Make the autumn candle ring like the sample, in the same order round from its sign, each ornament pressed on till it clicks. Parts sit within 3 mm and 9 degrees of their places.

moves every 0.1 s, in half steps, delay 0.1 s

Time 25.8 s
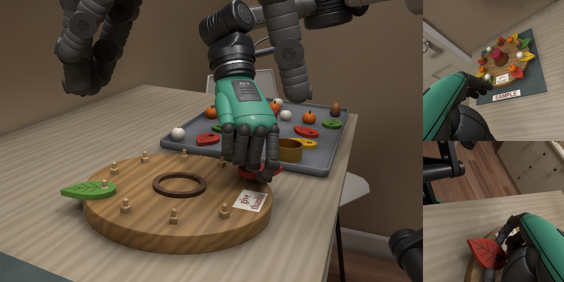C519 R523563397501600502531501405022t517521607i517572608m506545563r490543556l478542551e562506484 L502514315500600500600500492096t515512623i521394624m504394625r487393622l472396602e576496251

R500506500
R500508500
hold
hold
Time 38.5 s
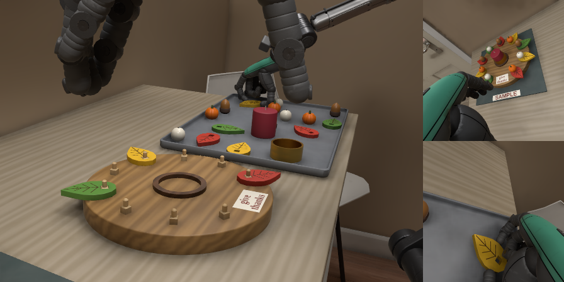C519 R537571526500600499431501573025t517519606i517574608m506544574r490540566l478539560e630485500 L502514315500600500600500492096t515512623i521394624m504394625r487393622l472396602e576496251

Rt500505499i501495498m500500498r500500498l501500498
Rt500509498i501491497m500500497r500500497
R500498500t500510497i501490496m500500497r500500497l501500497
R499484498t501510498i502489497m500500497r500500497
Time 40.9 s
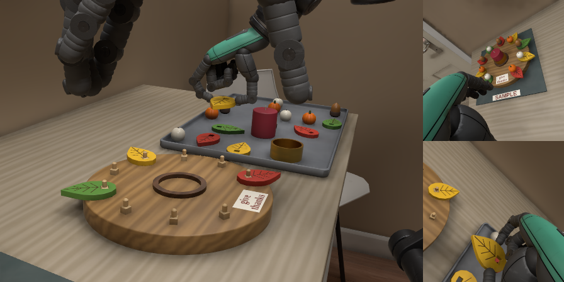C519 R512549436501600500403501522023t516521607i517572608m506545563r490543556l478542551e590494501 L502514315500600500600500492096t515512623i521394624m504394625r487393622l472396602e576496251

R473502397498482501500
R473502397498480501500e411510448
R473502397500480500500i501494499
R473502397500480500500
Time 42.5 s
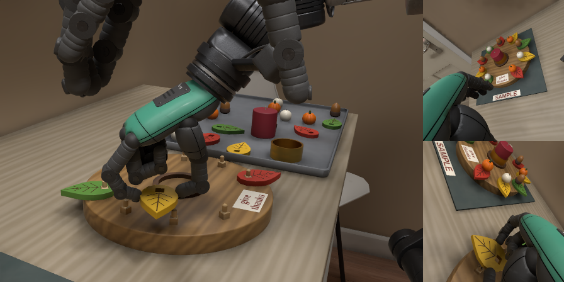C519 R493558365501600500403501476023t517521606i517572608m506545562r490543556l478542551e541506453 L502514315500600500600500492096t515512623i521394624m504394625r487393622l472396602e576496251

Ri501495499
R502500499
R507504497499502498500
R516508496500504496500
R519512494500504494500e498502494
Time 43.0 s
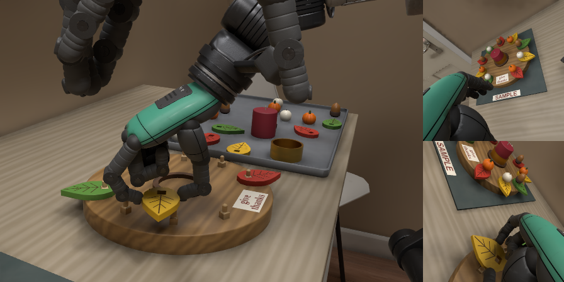C519 R494559365502600500403502477023t516521607i517573608m506545562r490543556l478542551e542506453 L502514315500600500600500492096t515512623i521394624m504394625r487393622l472396602e576496251

R518516492498504494500e498502494
R511516495
R504512498
R500508500
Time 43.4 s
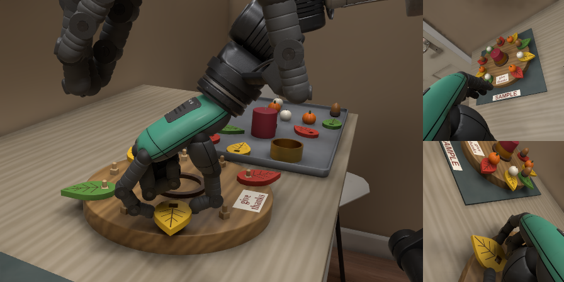C519 R497562363505600499402504480023t516521607i517573608m506545562r490543556l478542551e541507452 L502514315500600500600500492096t515512623i521394624m504394625r487393622l472396602e576496251

hold
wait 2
R501500502
R501502502
R503506501
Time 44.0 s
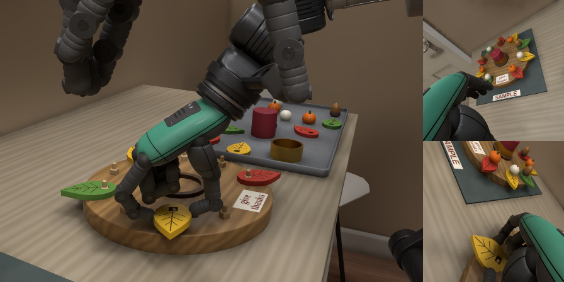C519 R497563363505600499402504480023t516521607i517573608m506545562r490543556l478542551e541508452 L502514315500600500600500492096t515512623i521394624m504394625r487393622l472396602e576496251

R502508499
R500506500
R500502500
hold
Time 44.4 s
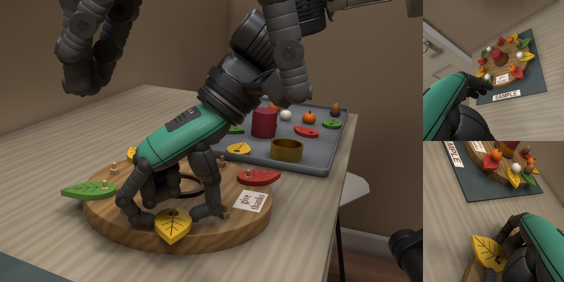C519 R497565363505600499402504480023t516521607i517573608m506545562r490543556l478542551e542508452 L502514315500600500600500492096t515512623i521394624m504394625r487393622l472396602e576496251

hold
R500502500
R500506500t500504499i500496499
R500506500t500501500i500499500
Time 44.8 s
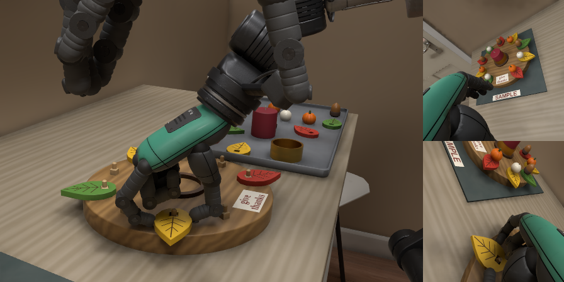C519 R497565363505600499402504480023t516521607i517573608m506545562r490543556l478542551e542508452 L502514315500600500600500492096t515512623i521394624m504394625r487393622l472396602e576496251

R501504502t500499500i500501500
R503500501t500499500
R503498501t500498500i500502500
R502484506499502498500t500497500i500502500
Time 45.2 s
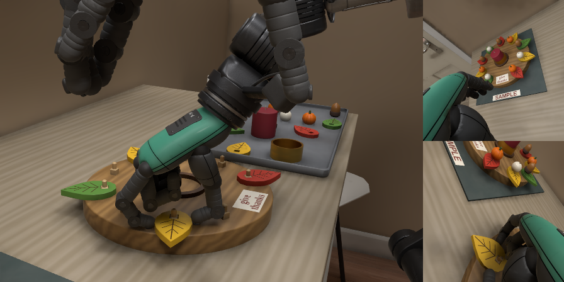C519 R497566364505600499402504480025t516519607i517574608m506545562r490543556l478542551e542509452 L502514315500600500600500492096t515512623i521394624m504394625r487393622l472396602e576496251

R504470516499504498500t499496500i499504500
R512468539502510499500m500499502r500499502l500499501
R519474561502516499500t500499500m500499506r500497503l500499504
R525484581500520500500m500500507r500498507l500499503e526488563
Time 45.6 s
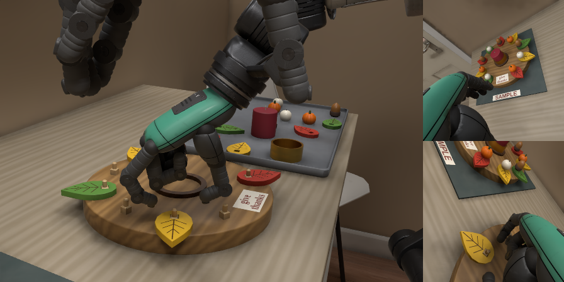C519 R499560369505600499401505485031t516516607i516578608m506544564r490542557l478541551e543507456 L502514315500600500600500492096t515512623i521394624m504394625r487393622l472396602e576496251

R529492592500524500500m500500506l501499505e533488571
R531496596502526499500m500500505r500500503e540490570
R531498596502526499500m500499504r500500502l500500503
R531500597502524499500r500500502l500500502
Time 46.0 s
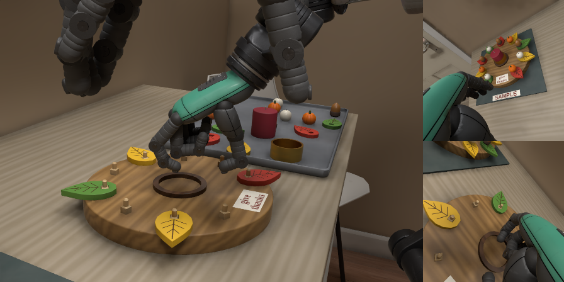C519 R505558389504600498400504502031t516516607i516578608m506544572r490541563l479540557e550505470 L502514315500600500600500492096t515512623i521394624m504394625r487393622l472396602e576496251

R531502597504524498500r500500502l500500502
R530504598502526499500m500500501r500500502e559490560
R529504596502526499500e563484558
R531504596501524497500e568484554
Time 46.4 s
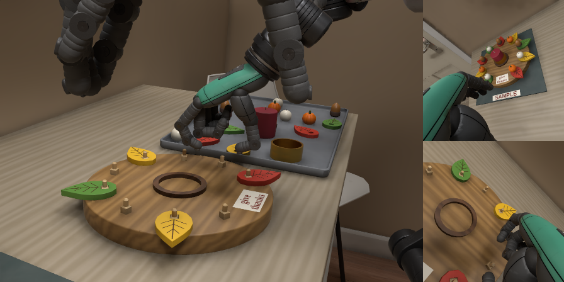C519 R511559410504600498402504521030t516516607i516578608m506543574r490541566l478540559e562504484 L502514315501600500600499492096t515512623i521394624m504394625r487393622l472396602e576496251

R531506596501524497500e573486550
R529508592502524499500e571484542
R526508584502522499500
R520506565502518499500
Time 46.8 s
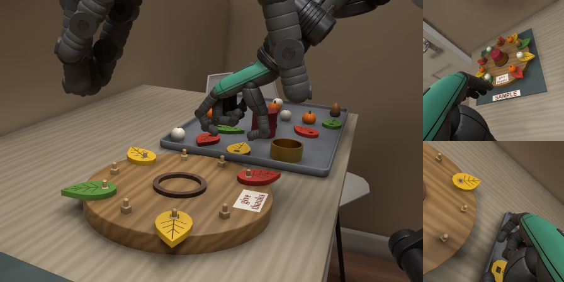C519 R518560430504600498408504538030t516516607i516578608m506543574r490541566l478540559e577500495 L502514315500600500600500492096t515512623i521394624m504394625r487393622l472396602e576496251

R516506543502512499500
R507502521
hold
hold
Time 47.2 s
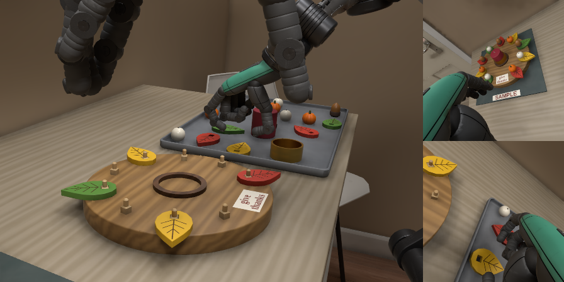C519 R521561438504600498411504545030t516516607i516578608m506543574r490541566l478540559e586498499 L502514315500600500600500492096t515512623i521394624m504394625r487393622l472396602e576496251

R499508498500498500500
R502520499500494500500
R502530499
R502534499
R502530499
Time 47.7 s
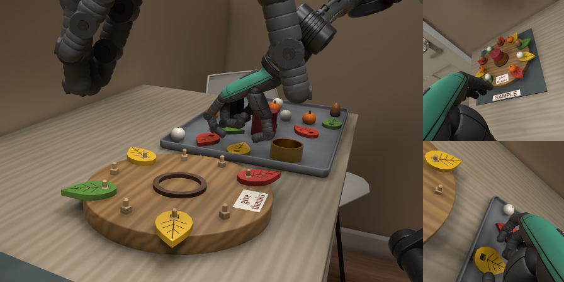C519 R521565437504600498410505543030t516516607i516578608m506543574r490541566l478540559e586500499 L502514315500600500600500492096t515512623i521394624m504394625r487393622l472396602e576496251

R500522500t500503500i500497500
R500512500t501505500i501495500
R500506500
Rt501504500i501495500
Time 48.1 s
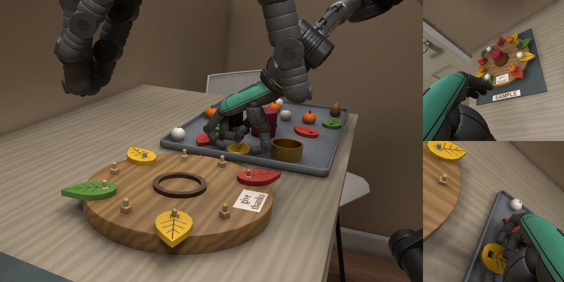C519 R521570437504600498410505543026t516518607i516576608m506543574r490541566l478540559e586501498 L502514315500600500600500492096t515512623i521394624m504394625r487393622l472396602e576496251

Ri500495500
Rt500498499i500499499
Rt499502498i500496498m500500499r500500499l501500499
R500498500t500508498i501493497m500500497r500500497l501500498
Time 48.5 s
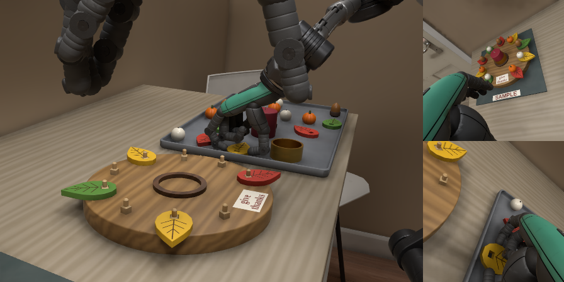C519 R521570437504600498410504543023t517520607i517572608m506543574r490541566l478540559e586501498 L502514315500600500600500492096t515512623i521394624m504394625r487393622l472396602e576496251

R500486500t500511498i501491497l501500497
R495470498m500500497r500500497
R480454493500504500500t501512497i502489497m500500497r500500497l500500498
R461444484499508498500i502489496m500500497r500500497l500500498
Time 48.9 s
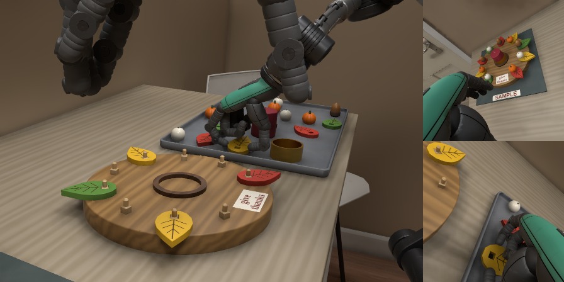C519 R520568437504600498410504543021t516521607i517571607m506543571r490541563l479540556e586501499 L502514315500600500600500492096t515512623i521394624m504394625r487393622l472396602e576496251

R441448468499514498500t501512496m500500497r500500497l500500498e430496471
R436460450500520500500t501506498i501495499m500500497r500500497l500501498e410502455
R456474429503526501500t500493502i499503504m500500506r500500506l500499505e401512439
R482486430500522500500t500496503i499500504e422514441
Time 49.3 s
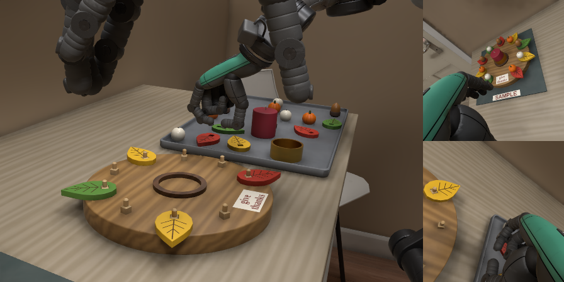C519 R510557431505600497414505551003t518533603i519560603m506543567r490540559l479540554e573500493 L502514315500600500600500492096t515512623i521394624m504394625r487393622l472396602e576496251

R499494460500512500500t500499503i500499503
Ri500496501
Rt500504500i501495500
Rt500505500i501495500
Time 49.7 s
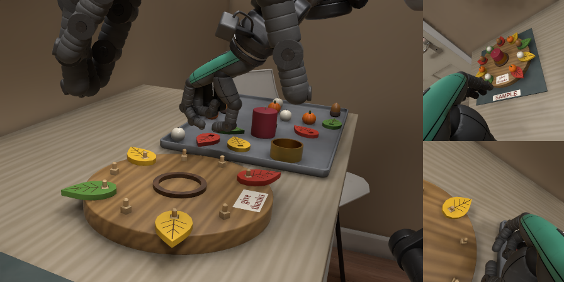C519 R507555421504600498420505560005t518531607i518559608m506543574r490540566l479539559e562502485 L502514315500600500600500492096t515512623i521394624m504394625r487393622l472396602e576496251

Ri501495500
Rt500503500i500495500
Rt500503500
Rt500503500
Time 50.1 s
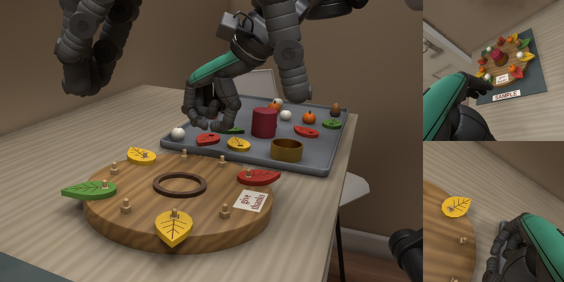C519 R507555421504600498420505560000t518536607i519553608m506543574r490540566l479539559e562502485 L502514315501600500600500492096t515512623i521394624m504394625r487393622l472396602e576496251

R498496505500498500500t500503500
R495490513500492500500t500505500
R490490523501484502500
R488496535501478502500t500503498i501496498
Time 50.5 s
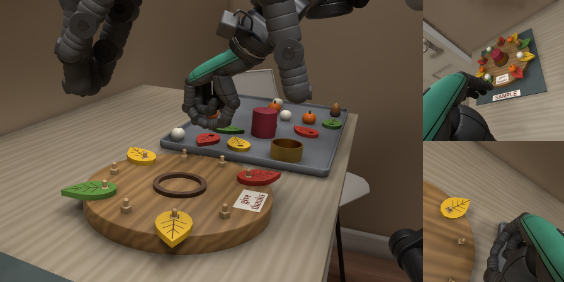C519 R507554423504600498419505558000t518539607i519552608m507543574r490540566l479539559e563501486 L502514315500600500600500492096t515512623i521394624m504394625r487393622l472396602e576496251

R490502543501472502500t500498499i500500499
R491504547501466502500t499488501i499512500
R496508543501464502500t498480501i497522500
R502508540501464502500t498480500i497523500
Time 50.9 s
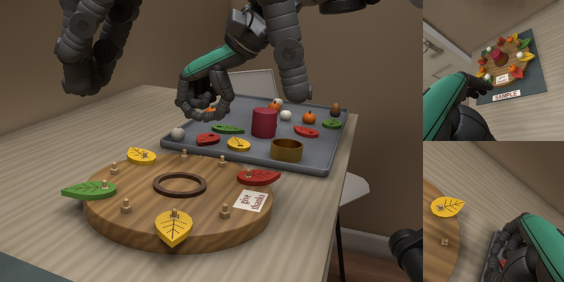C519 R504555431504600499409504540000t517537607i519555608m507543574r490540566l479539559e573499493 L502514315500600500600500492096t515512623i521394624m504394625r487393622l472396602e576496251

R510510535499466503500
R515510531498466501500t500494499
R521510526498466501500
R527510524501466502500
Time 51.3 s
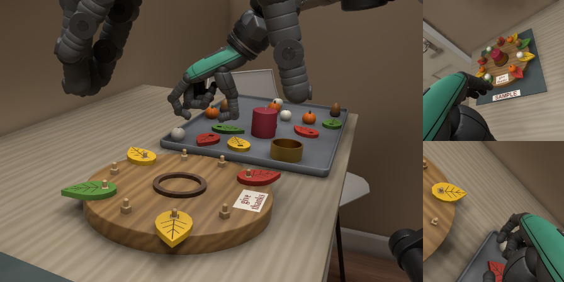C519 R506557439503600500401503515029t516517607i516578608m506543574r490540566l479539559e586497499 L502514315500600500600500492096t515512623i521394624m504394625r487393622l472396602e576496251

R534512519501464502500
R540512514499464503500
R546512511499466503500
R551512507498468501500
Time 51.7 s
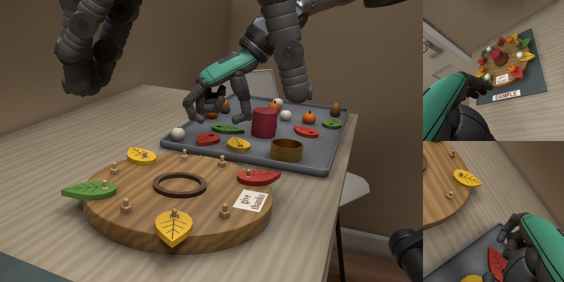C519 R512559443501600500401501489030t516516607i516578608m506543574r490540566l479539559e598494502 L502514315501600500600500492096t515512623i521394624m504394625r487393622l472396602e576496251

R542510502500474500500
R530506500500482500500
R517504499500490500500
R508502499
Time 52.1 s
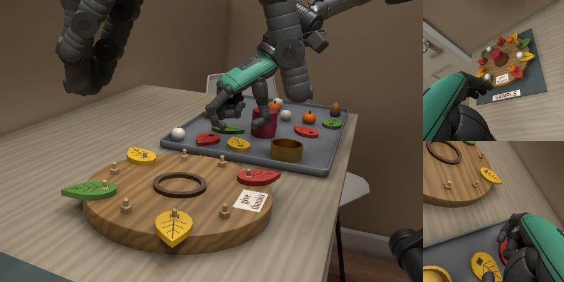C519 R521562444501600500405501470030t516516607i516578608m506543574r490540566l479539559e608491503 L502514315500600500600500492096t515512623i521394624m504394625r487393622l472396602e576496251

hold
hold
R497508503
R496518506499498498500
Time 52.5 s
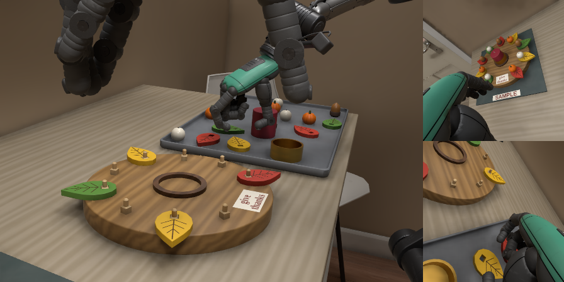C519 R522562444501600500405501468030t516516607i516578608m506543574r490540566l479539559e609491503 L502514315500600500600500492096t515512623i521394624m504394625r487393622l472396602e576496251

R497530503
R498536501
R500530500
R500520500t500502500i500498500
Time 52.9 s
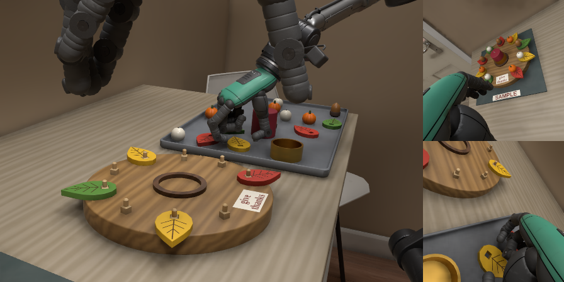C519 R522569444502600500405501467030t516516607i516578608m506543574r490540566l479539559e607492503 L502514315500600500600500492096t515512623i521394624m504394625r487393622l472396602e576496251

R500512500t501505500i501496500
R502506499i501495500
Rt501505500i501495500
Ri500498500
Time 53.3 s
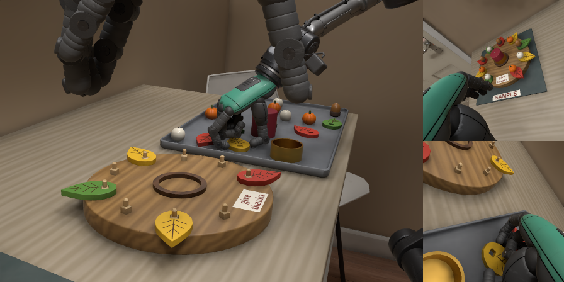C519 R522571444501600500405501468024t517520607i517574608m506543574r490540566l479539559e606493503 L502514315500600500600500492096t515512623i521394624m504394625r487393622l472396602e576496251

Rt499502499i500497499r500500499
Rt500505498i501492497m500500497r500500497l501501498
R498498501t501509497i502489496
R495486498500502500500m500500497r500500497l501500497
R487472495500506500500t501512497i502489497m500500497r500500497l500500498
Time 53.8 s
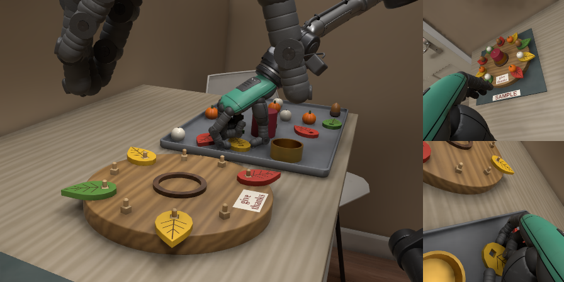C519 R522571444502600500405501468022t516520607i517572607m506543572r490540564l479540558e606493503 L502514315500600500600500492096t515512623i521394624m504394625r487393622l472396602e576496251

R472466484500514500500m500500497l500500498
R454464473500524500500m500500497r500500497l500500498
R449468465500532500500t501512496m500500497l500501498
R450474458500534500500i501489496m500500497r500500497l500501498e422514484
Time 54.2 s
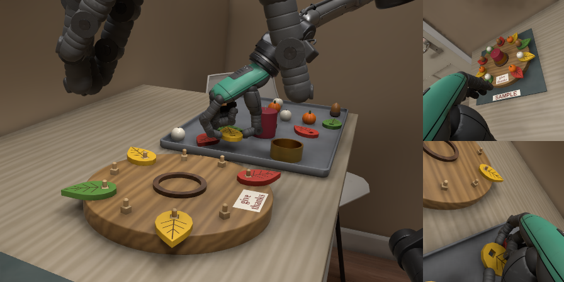C519 R516564441502600499403501477022t517520607i518572608m507543568r491540560l479539555e600495503 L502514315500600500600500492096t515512623i521394624m504394625r487393622l472396602e576496251

R461480453501536502500e420512479
R471482451501536502500m500501497r499501498l500501498
R483486449500536500500
R493488447500536500500
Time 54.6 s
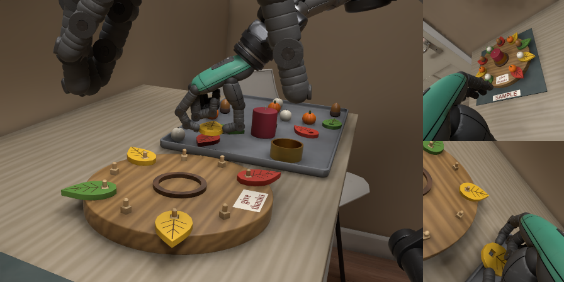C519 R507560432501600499400501504022t517521607i517572607m507544565r490541558l479541553e584498498 L502514315500600500600500492096t515512623i521394624m504394625r487393622l472396602e576496251

R507490443502536499500m500501499r500501499l500501499
R517494441502536499500
R524498443500532500500
R528504447500528500500e446518453
